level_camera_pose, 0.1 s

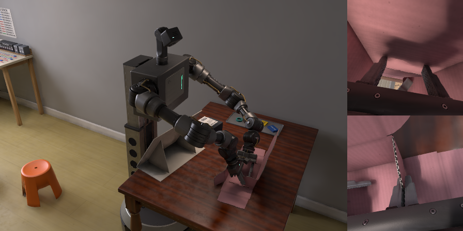R 381 1149 1298, 46 87 -21, -42 0 -91, 3. L 396 1165 1389, -28 73 -62, 91 0 -42, 70. Base. Camera 1184, 0 50 87, 100 -1 0
R595787575546587479458500409003 L599791597472573438591500458070 B500500500

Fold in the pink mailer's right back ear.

R595790574542589480459499409004 L599794597473574439591500459070
